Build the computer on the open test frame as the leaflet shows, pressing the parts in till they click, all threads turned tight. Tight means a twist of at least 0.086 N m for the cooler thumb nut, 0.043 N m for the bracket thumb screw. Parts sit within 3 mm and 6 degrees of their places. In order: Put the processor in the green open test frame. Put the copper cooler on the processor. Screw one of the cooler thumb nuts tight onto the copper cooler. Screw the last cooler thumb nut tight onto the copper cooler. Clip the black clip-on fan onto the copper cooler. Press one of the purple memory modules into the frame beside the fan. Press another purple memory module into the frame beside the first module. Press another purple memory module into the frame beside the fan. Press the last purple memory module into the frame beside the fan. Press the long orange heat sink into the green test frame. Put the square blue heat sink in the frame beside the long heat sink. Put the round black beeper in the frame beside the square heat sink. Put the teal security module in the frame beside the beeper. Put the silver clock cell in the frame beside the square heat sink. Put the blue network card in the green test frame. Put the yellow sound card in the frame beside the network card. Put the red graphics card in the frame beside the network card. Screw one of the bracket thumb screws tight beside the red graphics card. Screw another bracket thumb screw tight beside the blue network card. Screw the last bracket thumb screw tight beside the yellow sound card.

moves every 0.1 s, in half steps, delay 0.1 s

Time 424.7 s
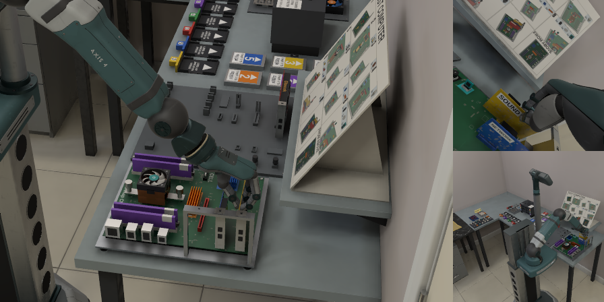C537 R509735519513599493598486485000t515541623i524550625m506550624e411627537

R500504500t500499500i500501500m500501500
R500498500t500497500i500503500m500503500
R500498500t500496500i500505500m500505500
R500494500t500492501i501513500m500510501
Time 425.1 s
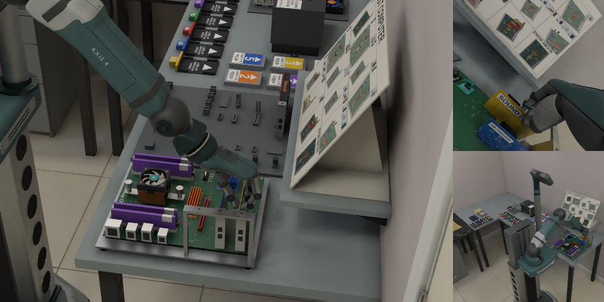C537 R509735519512599493598488485000t515537623i524552625m506553624e411626537

R500478500t500492501i500511500
R499462503499500498500t500497501i500506500
R493466513500500485500
R487484525498500473500
